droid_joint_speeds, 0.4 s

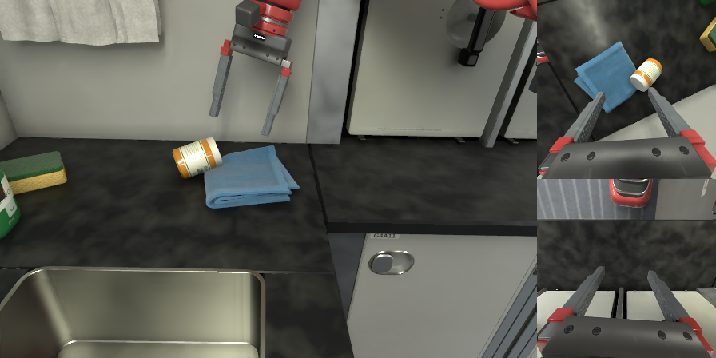R joints 33 36 -33 6 17 -40 40, 617 4 177, 0 0 -100, 0 100 0, 80. L joints -10 32 23 3 -22 -34 -52, 594 495 104, -15 25 -96, 19 96 22, 80. Torso joints 876. Camera 58 408 324, 85 6 -53, 9 -100 3

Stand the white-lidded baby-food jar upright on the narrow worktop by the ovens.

[0.00, 0.00, 0.00, 0.00, 0.00, 0.00, 0.00, 0.00, 0.08, 0.00, -0.10, -0.04, -0.28, 0.04, -0.52, 0.00, 0.000]
